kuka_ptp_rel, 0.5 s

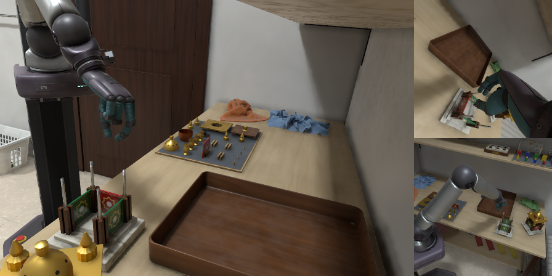R joints 19 39 27 95 1 12 -46, 643 60 224, 15 -14 -98, 78 62 3, 16, tips 15 31 124, 23 62 125, 6 62 125, -10 40 66, -21 39 60. Torso joints 735. Camera 1263 -113 472, -77 52 -37, 54 84 8

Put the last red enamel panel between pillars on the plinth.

PTP_REL {A1 -26.19, A2 -1.28, A3 -16.33, A4 4.21, A5 2.49, A6 -6.13, A7 14.18}
GRIP(15.6)
